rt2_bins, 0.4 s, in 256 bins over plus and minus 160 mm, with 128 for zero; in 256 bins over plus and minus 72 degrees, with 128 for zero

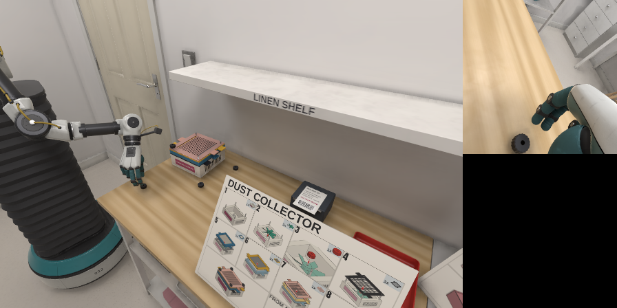R 293 -585 50, 0 0 -100, -60 -80 0, 39, tips 15 20 124, 23 74 125, 6 74 125, -10 40 66, -22 39 59. Base. Camera 80 -1375 647, 56 62 -55, 74 -67 -1

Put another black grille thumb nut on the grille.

0 131 127 107 127 127 129 187 129 138 126 128 123 127 128 124 127 128 128 126 128 128 127 128 128 128
